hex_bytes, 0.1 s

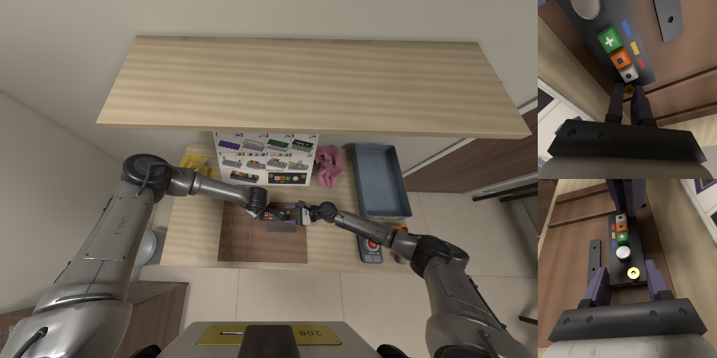R 89 800 139, -86 50 3, 3 0 100, 52. L -42 785 162, 0 100 0, -63 0 -77, 15. Base. Head 0 69. Camera 833, 0 93 36, 100 0 0

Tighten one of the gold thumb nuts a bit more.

8008008008008008008DF7FD7EF80080180195FFFF800800800800800
